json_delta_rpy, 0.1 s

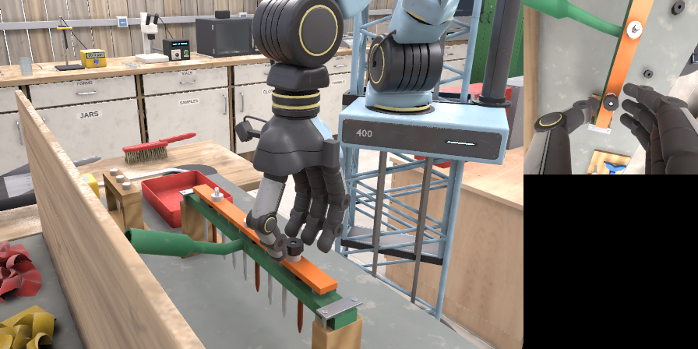R 667 -48 180, 0 0 -100, -93 36 0, 39, tips 0 -32 176, 30 29 178, 0 30 178, -30 29 178. Camera 1210 144 495, -85 -38 -36, -40 92 -1

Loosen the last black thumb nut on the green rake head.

{}
